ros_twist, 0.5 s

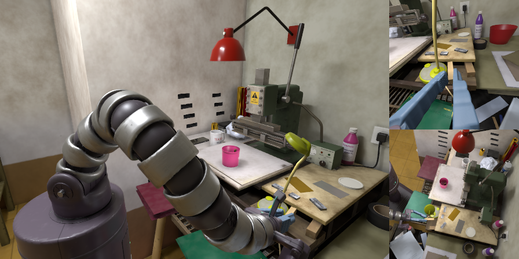R 657 -130 98, 79 48 -39, 54 -84 4, 18. Camera 219 -642 594, 23 93 -30, 97 -24 -1

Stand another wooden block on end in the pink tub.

twist: {linear: {x: -0.100, y: 0.008, z: 0.191}, angular: {x: -0.67, y: 0.09, z: 0.38}}
gripper: {position: 0.012}
